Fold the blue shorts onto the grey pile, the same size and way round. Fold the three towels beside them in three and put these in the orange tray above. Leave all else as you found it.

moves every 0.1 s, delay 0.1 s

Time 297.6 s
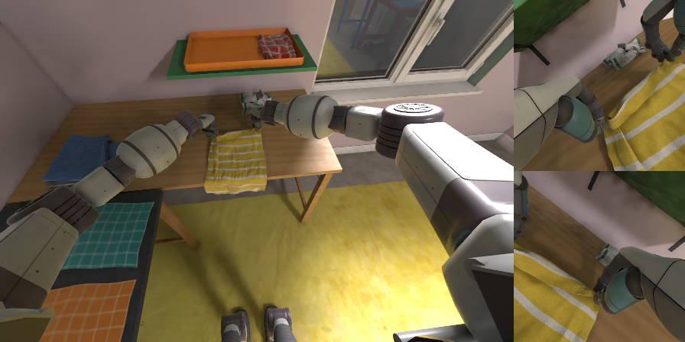C554 R496673441495598517472483595000t521553651i528570654m506567653e585581336 L439673426501598517493517402000t524446651i530426655m506432653e380609293 E494554

R497501525504500501500 L496501525504500500500
R497501525504500501500 L497501524504500500500
R498501525504500501500 L497502525504500500500
R498500525504501501500 L497500525504500500500
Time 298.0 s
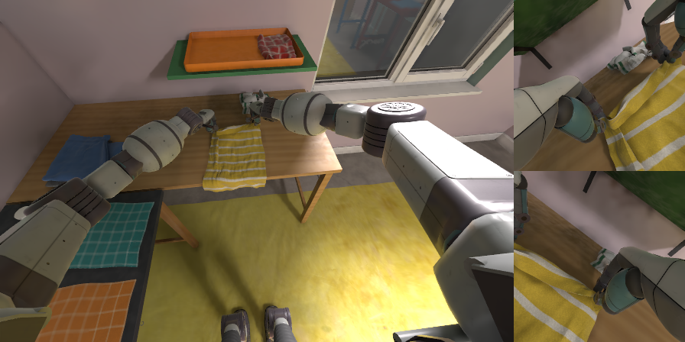C554 R495673452494598521473478594000t521553651i528570654m506567653e577583338 L438673437502598522493522403000t524446651i530426655m506432653e385608298 E494554

R498500525504501501500 L497500525504500500500e515495514
R497501524504500501500 L497501524504499500500e515495514
R497501522504500501500 L496501522504499500500
R498501520 L498500520504500500500
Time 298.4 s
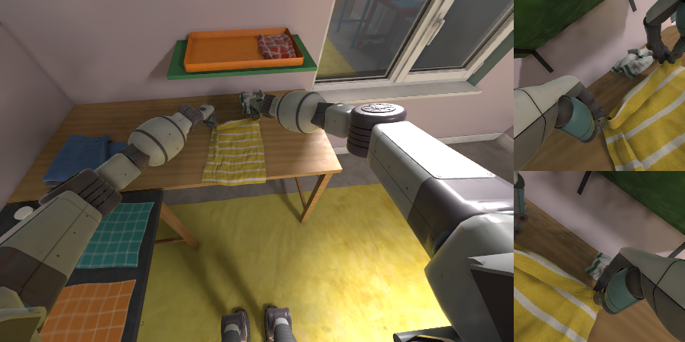C554 R494674463492596526473473592000t521553651i528570654m506567653e567584339 L436674448502596527494527404000t524446651i530426655m506432653e392606304 E494554

R499500516503500500500 L497500516503500500500
R499500512 L499500511
L499500506501500500500
hold
